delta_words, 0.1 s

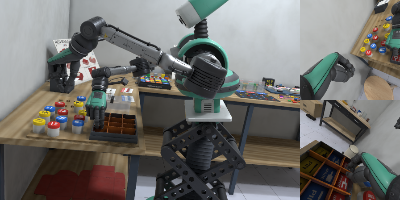R -144 453 1103, 6 99 -9, 2 -9 -100, 0, tips 15 40 124, 23 53 125, 6 54 125, -10 43 55, -22 42 51. L -229 252 884, -1 100 0, 86 1 -51, 0, tips 15 -42 124, 24 -51 125, 6 -50 125, -10 -41 60, -22 -40 54. Camera 1298, 4 28 96, 99 -13 0

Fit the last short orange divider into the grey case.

R right 1 down 4 tipaway 0t502513495i498493497m499494497r500500500l500500500 L right 0t501497499i499502499m500502499r500500499l501500500
